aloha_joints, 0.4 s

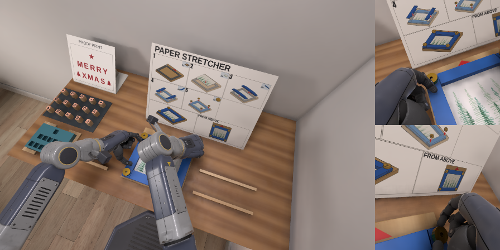R joints -31 19 -6 72 -35 -84 81, 486 -57 834, 1 0 -100, 73 -68 1, 11, tips 12 29 107, 18 64 108, 6 45 63, -10 42 56, -22 41 51. L joints 3 -12 1 100 28 -53 -4, 412 125 846, 0 -43 -90, -100 -1 1, 48, tips 16 -3 124, 16 -90 124, 7 -43 74, -10 -40 66, -21 -39 59. Torso joints 686. Base. Camera 261 -104 1470, 45 12 -88, 33 -94 4
[0.048, -0.208, 0.016, 1.747, 0.489, -0.926, -0.071, 0.50, 0.016, -0.003, 0.124, 0.016, -0.090, 0.124, 0.007, -0.043, 0.074, -0.010, -0.040, 0.066, -0.021, -0.039, 0.059, -0.538, 0.338, -0.105, 1.248, -0.607, -1.466, 1.418, 0.11, 0.012, 0.029, 0.107, 0.018, 0.064, 0.108, 0.006, 0.045, 0.063, -0.010, 0.042, 0.056, -0.022, 0.041, 0.051, 0.686, 0.000, 0.000, 0.000]

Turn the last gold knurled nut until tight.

[0.046, -0.208, 0.013, 1.719, 0.483, -0.914, -0.074, 0.35, 0.012, -0.008, 0.124, 0.014, -0.088, 0.124, 0.007, -0.043, 0.074, -0.010, -0.040, 0.066, -0.021, -0.038, 0.059, -0.530, 0.328, -0.106, 1.259, -0.605, -1.458, 1.390, 0.16, 0.013, 0.025, 0.107, 0.018, 0.068, 0.109, 0.006, 0.043, 0.064, -0.010, 0.041, 0.057, -0.021, 0.041, 0.052, 0.685, 0.000, 0.000, 0.000]
